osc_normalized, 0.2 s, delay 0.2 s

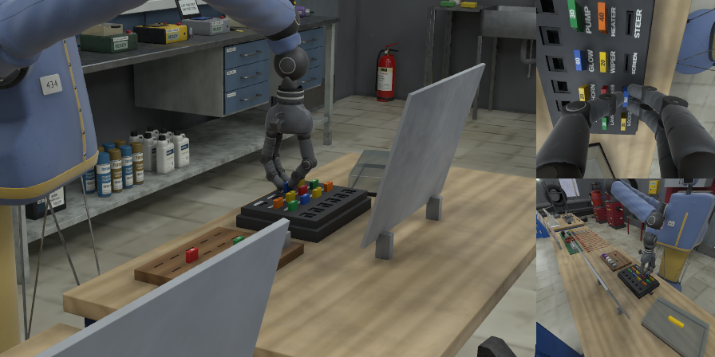R 689 26 72, -1 0 -100, -97 26 1, 2, tips 0 -13 175, 15 12 178, -15 12 177. Base. Camera 1141 -1852 624, -25 93 -27, 97 26 1

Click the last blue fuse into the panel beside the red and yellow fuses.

[0.003, 0.002, 0.002, 0.000, 0.000, 0.000, 1.00, 0.000, 0.000, 0.000, 0.000, 0.000, 0.000, 0.000, 0.000, 0.000, 0.000, 0.000, 0.000]
